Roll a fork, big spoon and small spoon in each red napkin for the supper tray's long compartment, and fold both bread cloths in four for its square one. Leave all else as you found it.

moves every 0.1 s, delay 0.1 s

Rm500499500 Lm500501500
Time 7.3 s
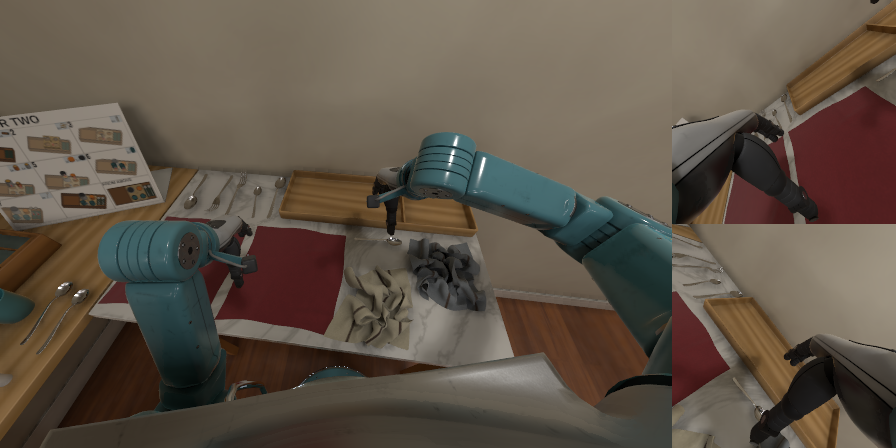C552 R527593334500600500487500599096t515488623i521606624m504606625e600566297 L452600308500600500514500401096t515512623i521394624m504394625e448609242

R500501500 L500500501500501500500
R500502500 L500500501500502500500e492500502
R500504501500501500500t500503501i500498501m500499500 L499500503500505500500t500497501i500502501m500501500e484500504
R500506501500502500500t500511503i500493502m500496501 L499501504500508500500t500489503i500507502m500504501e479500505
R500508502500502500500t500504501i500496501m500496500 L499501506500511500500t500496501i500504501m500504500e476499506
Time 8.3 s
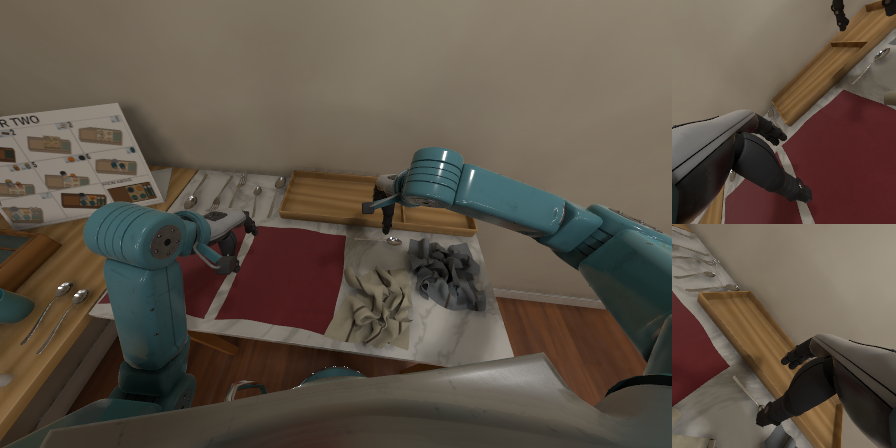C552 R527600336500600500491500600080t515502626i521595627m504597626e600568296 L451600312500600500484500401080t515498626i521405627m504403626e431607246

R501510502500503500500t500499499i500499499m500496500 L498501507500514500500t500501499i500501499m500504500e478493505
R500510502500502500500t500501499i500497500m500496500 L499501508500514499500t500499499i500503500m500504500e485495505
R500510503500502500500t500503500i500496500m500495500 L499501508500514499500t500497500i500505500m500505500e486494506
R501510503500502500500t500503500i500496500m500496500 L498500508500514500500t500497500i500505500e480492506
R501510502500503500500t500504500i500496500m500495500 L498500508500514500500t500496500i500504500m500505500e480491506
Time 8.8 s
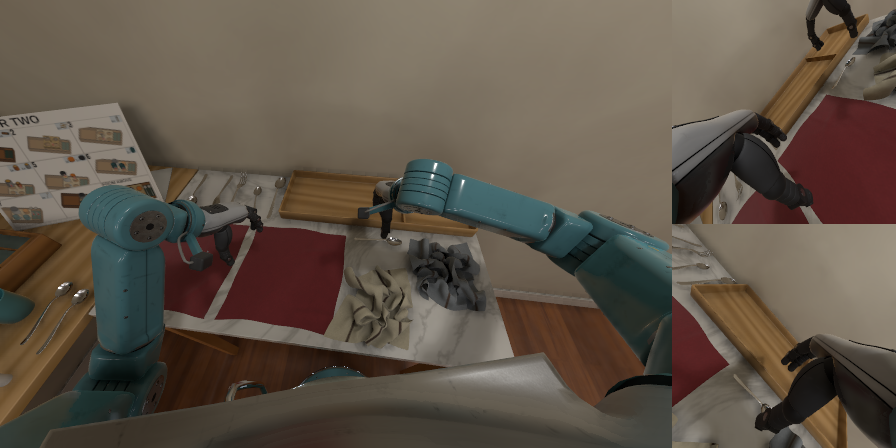C552 R528605337500600499496501600077t515500625i521593626m504592626e599571295 L450601316500600500459500409077t515500625i521408626m504409625e420604249

R500510502i500496500 L498501507500514500500i500504500
R500511502500502500500t500503500i500496500m500495500 L498501507500514500500t500497500i500505500m500505500
R501511502501502500500t500504500i500496500 L498501508501514499500t500496500
R501510503501503500500i500496500m500495500 L498501508500514499500i500505500m500505500
R500510502500503500500t500504500i500496500 L499500508500513500500t500496500i500504500
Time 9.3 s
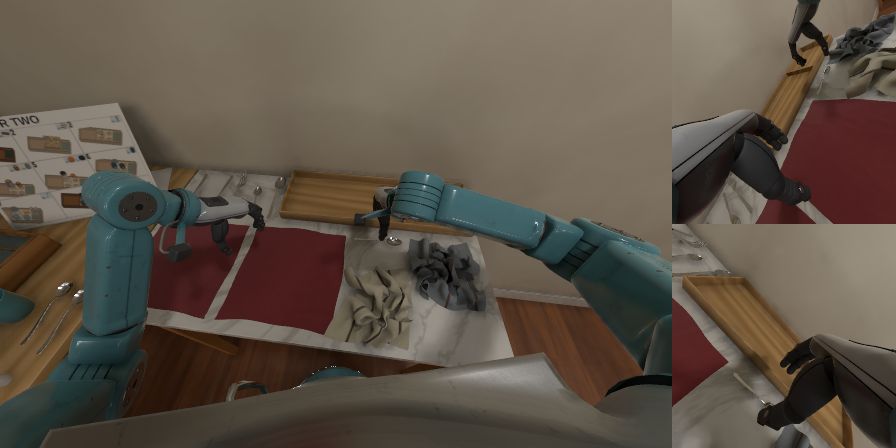C552 R528611338500600500500500600066t515505625i521587626m504585626e598573294 L449601320500600500437500423065t515495625i521415625m504415626e413600253

R500510502t500503500i500496500m500495500 L499500508500513500500t500497500i500505500m500505500
R501511502500502500500t500504500i500496500m500496500 L499501507500514500500t500496500i500504500m500504500
R501510503500503500500t500508500i500495500m500495500 L498501507500514500500t500492500i500505500m500505500
R500510503500503500500t500504500i500495500m500496500 L498501508500514500500i500505499m500503499
R500510502500502500500t500507500i500495500m500495500 L498501508500514500500t501484498i500511498m500506498
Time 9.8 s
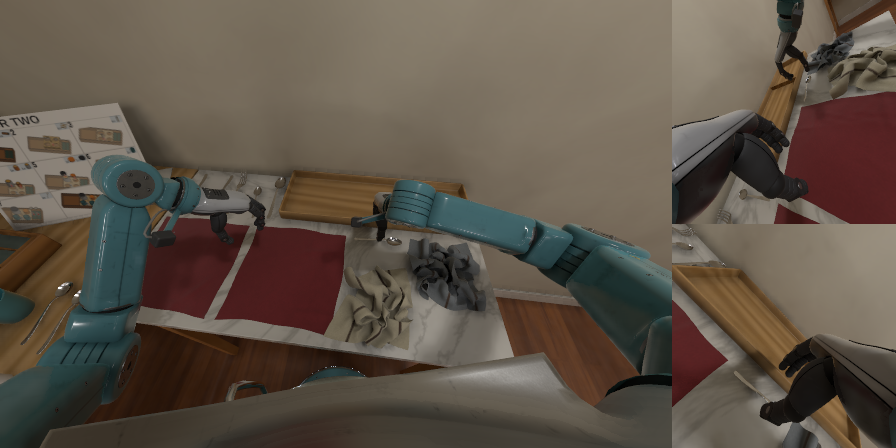C552 R528616340500600500505500600052t515512625i521580626m504578626e597576293 L448602324500600500419500441051t515488625i521422625m504422626e411596258

R500510502500502500500i500495500 L498501507500514500500t500498500i500504500m500504500
R501510502500502500500i500494500m500495500 L498500507500514500500t499496500i500503501m500504501e495490511
R501511503500502500500t500504500i500495500 L499501508500514500500i500498501m500499501e495489512
R501511503500502500500t500505500i500495500m500495500 L499501508500514500500t500489498i500506499m500502499e495488512
R500512502500503500500t500505500i500496500 L499501508500514500500t500498500i500503500m500503500e492486511
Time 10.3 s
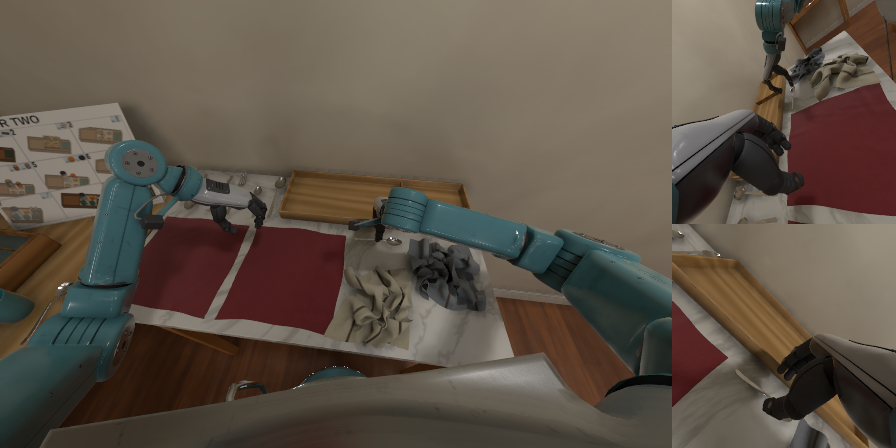C552 R528622341500600500509500600039t515518625i521572626m504572626e596578292 L448602328500600500407500464038t515480624i521428625m504426625e409591264

R500512501t500505500i500496500m500497500 L498502507501513500500t500496500i500504500m500505500e493487510
R500512501501501500500t500503499 L498503506500512500500
R500510501t500511497i500492498m500495498 L499503505500509500500t500496500i500502500m500501500
R500508500t500503500i500499500m500499500 L500502504500506500500t501488497i500508498m500504499
R500505500t500505499i500496499m500498499 L500501502500503500500t500499500i500500501m500502500
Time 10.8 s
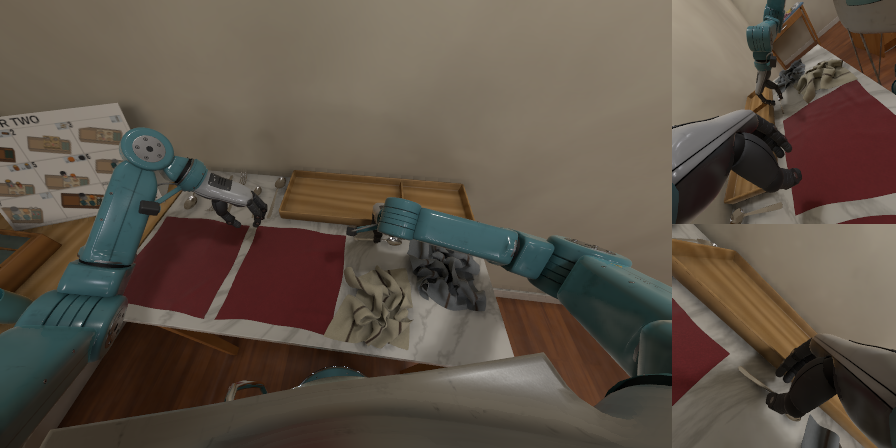C552 R528628342500600500511500599023t515528623i521564625m504566625e595580291 L447603332500600500401500484027t515473624i521433625m504430625e407585270

Rt501510498i500494498m500497499 Lt500496499i500503500m500502500
Rt500498500i500502500m500501500 L500500500t499506502i500496501
Rt499495501i500505501
Lt500504501
hold
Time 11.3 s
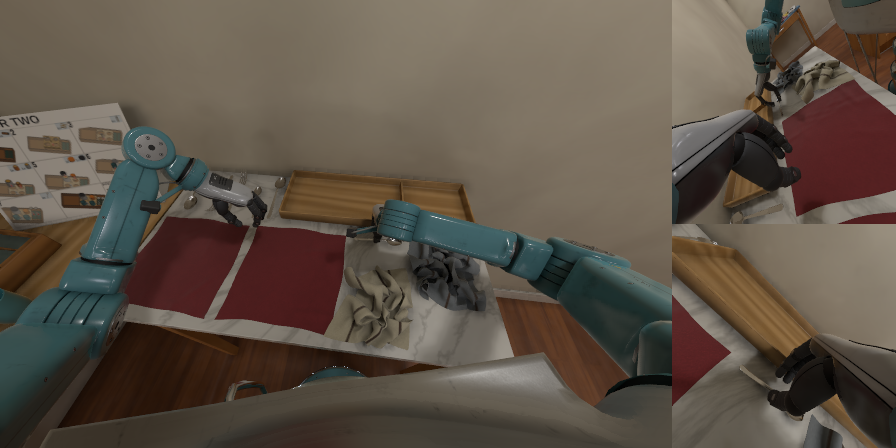C552 R528629342500600500511500599023t515528624i521566625m504567625e595581291 L447603332500600500401500486025t515473625i521433625m504433625e407584270

hold
hold
R501501500501500500500
R502503500503500500500t500502500i500499500
R503504499504500499500t501508499i500495499m500498500
R504505498506501499500t500501500i500499500m499500500
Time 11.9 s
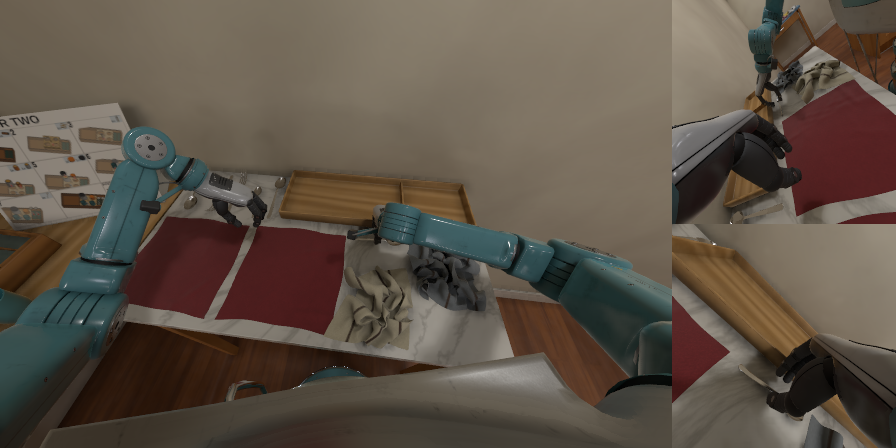C552 R529629342500600503511497599025t515527624i521567625m504567625e595581290 L447603332500600500401500486026t515474625i521433625m504433625e407584270

R504506498506500499500t501509498i500495499m500497499
R503506499506500500500t500499501i500500501m500498501
R503505499505500500500t500504500i500498500m500499500
R502506499503500499500t501510497i500493498m500496499
R501505500t500497500i500501500m500499500
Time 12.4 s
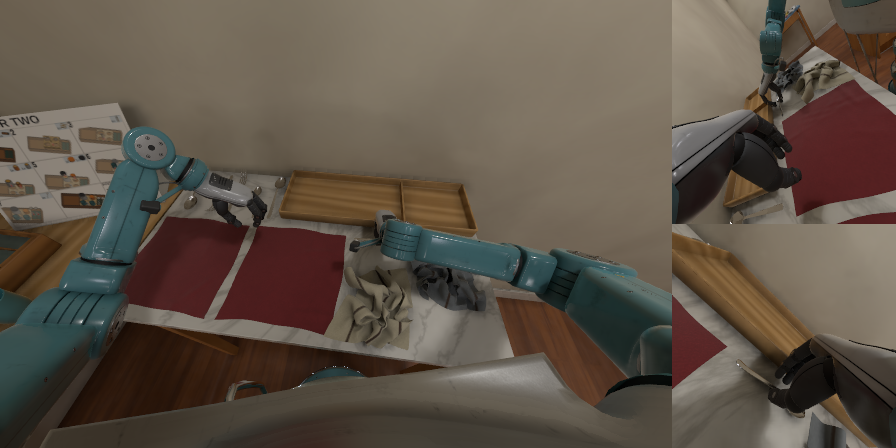C552 R531632341501599513511487599016t516533624i521563625m504565625e597583287 L447603332500600500401500486026t515474625i521433625m504433625e407584270

R500505500501500500500m500500501
R500505500e500499501
R500505500m500501500
R500505500
R500504500
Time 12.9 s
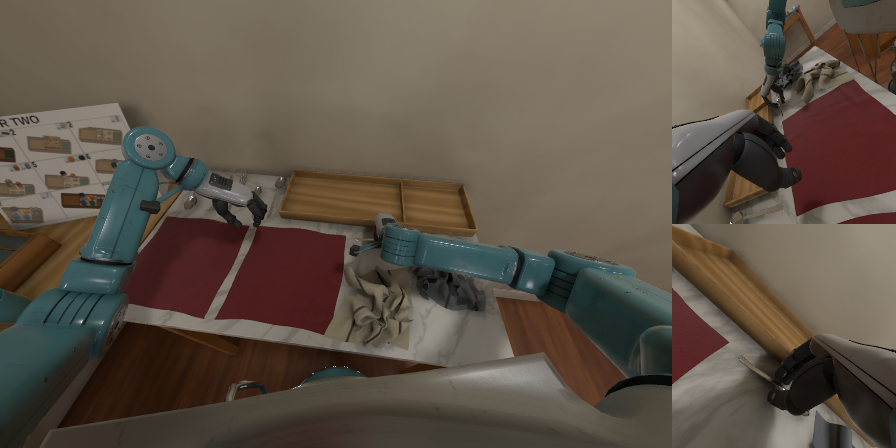C552 R531635341502599514511486598020t515529624i521564625m504564625e597583287 L447603332500600500401500486026t515474625i521433625m504433625e407584270

R500503500t500500501
hold
R500504500
hold
Rt501499500
Rt501500500
R501504501499500500500t501502500i500499500m500499500
R501503501498500500500t501506498i500496499m500498499
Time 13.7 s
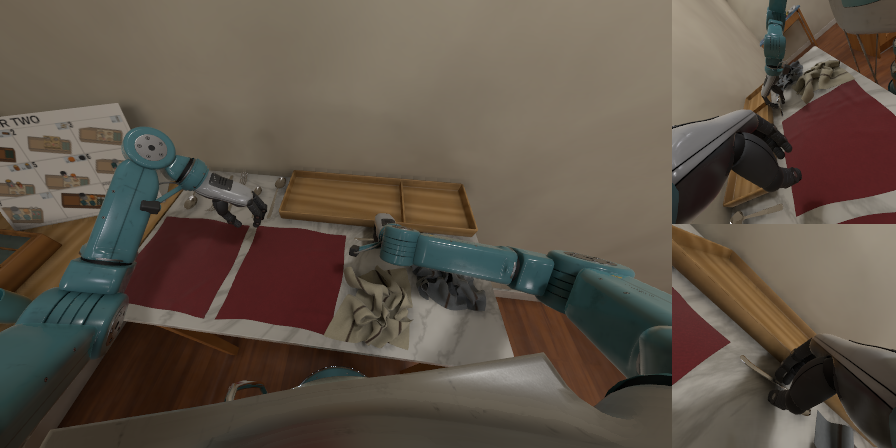C552 R531635341501599514511486598019t515530624i521564625m504564625e597583287 L447603332500600500401500486026t515474625i521433625m504433625e407584270

R501502502496500500500t501509498i500495499m500497499
R501501503495500500500t501510497i500495498
R500499502495500501500t501505499i500498499m500499500
R500498500496500501500t500503500i500498500m500499500
Rt500502500i500499500
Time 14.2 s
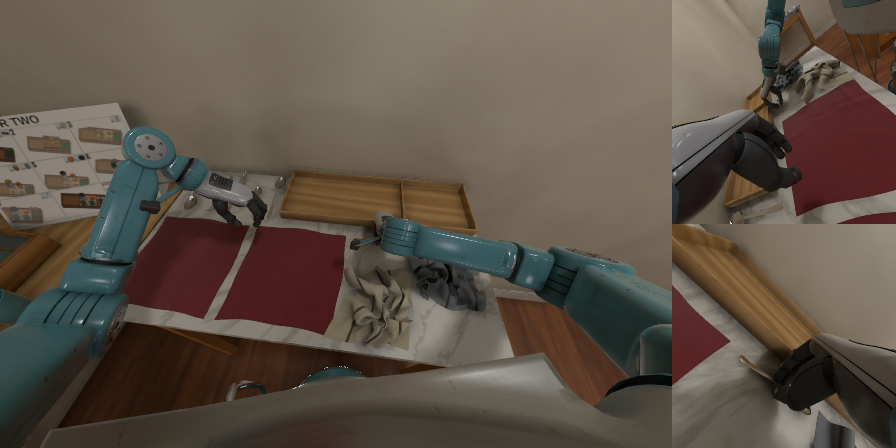C552 R531635342500600506511494599006t516539622i521559623m504562624e597582288 L447603332500600500401500486026t515474625i521433625m504433625e407584270

R500500500499500500500i500498500m500498500
R500500500t500503499i500497499
Rm500498500
hold
hold
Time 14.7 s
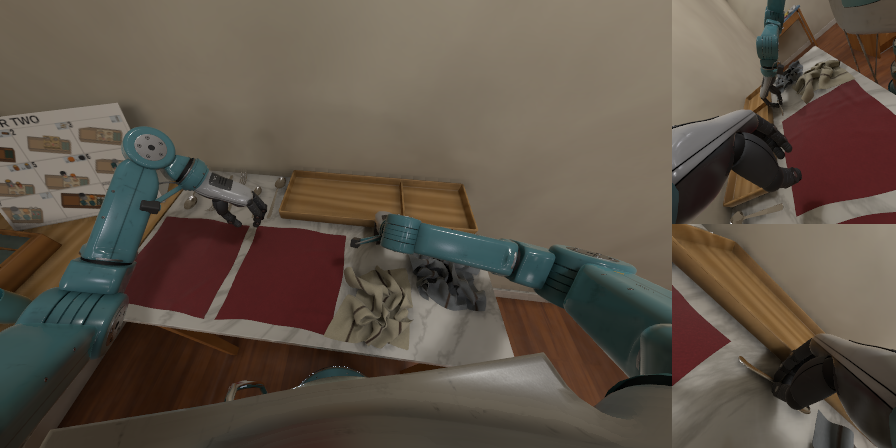C552 R531635342500600504511496599002t516541622i521557624m504559624e597582288 L447603332500600500401500486026t515474625i521433625m504433625e407584270

hold
Rt500499501i500501501
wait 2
Rt500502500i500498500m500499500
Rt501503499i500497499m500498500
Rt501505499i500496499
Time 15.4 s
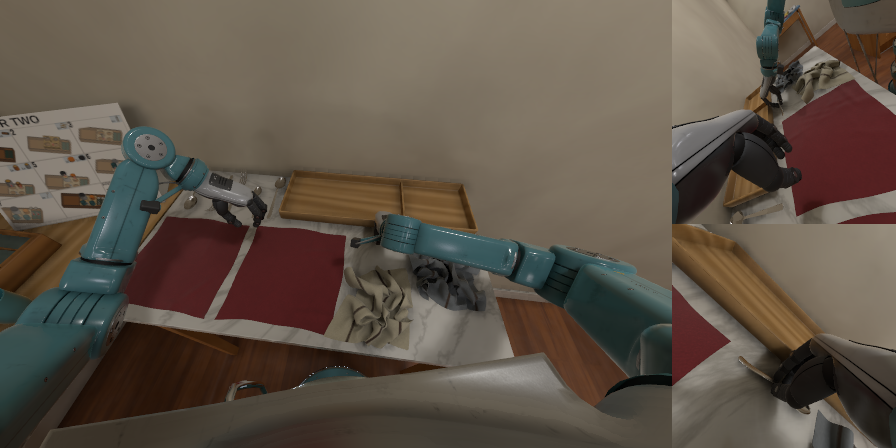C552 R531635342500600504511496599003t516540623i521558625m504559625e597582288 L447603332500600500401500486026t515474625i521433625m504433625e407584270

Rt501506498i500496499m500497499
hold
Ri499496499m500497499
hold
hold
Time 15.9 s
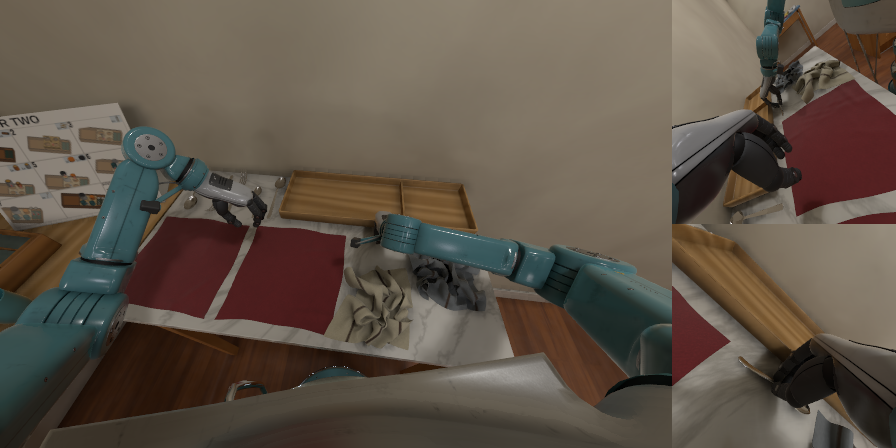C552 R531635342500600504511496599001t516541623i521556625m504558625e597582288 L447603332500600500401500486026t515474625i521433625m504433625e407584270

R500500500
R500499500
R500497500
R500495500t500501500i500499500
R500494499
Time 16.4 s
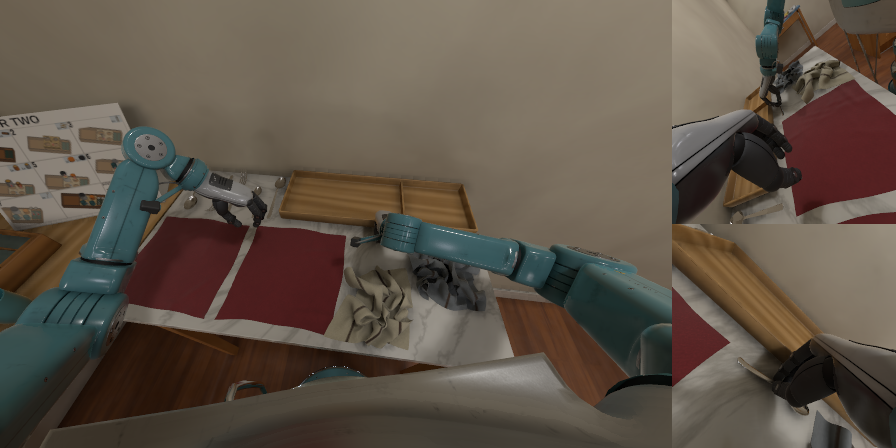C552 R531634342500600504511496599000t516543622i520555624m504557624e597582288 L447603332500600500401500486026t515474625i521433625m504433625e407584270

R500492499i500499499
R499490499499500500500t500502499i500497499
R498488499498500500500t499497502i501500501m500500501
R497487498498500500500t499499502i501499502m500498502
R497487498498500500500i500498501m500497501
